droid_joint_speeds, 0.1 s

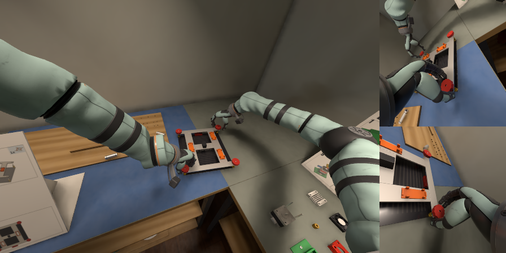R joints 76 67 -64 75 118 -59 -9, 641 -288 49, -1 -2 -100, 73 68 -2, 39, tips 12 13 105, 20 65 106, 5 65 106. L joints 139 23 -131 112 26 -15 126, 437 -75 50, -1 -1 -100, -54 84 0, 38, tips 13 -14 104, 20 -65 105, 5 -65 105. Torso joints 181. Base. Head -12 30. Camera 191 -21 483, 73 -18 -66, -20 -98 4

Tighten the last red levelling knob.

[0.15, -0.64, 0.36, -1.34, 1.22, -1.71, -1.84, 0.51, 0.000, 0.000, 0.000, 0.000, 0.000, 0.000, 0.000, 0.000, 0.000, 0.35, -0.51, 0.12, 0.03, 2.11, -1.04, 0.77, 0.52, 0.000, 0.000, 0.000, 0.000, 0.000, 0.000, 0.000, 0.000, 0.000, -0.002, 0.000, 0.000, 0.00, 0.00, 0.00]
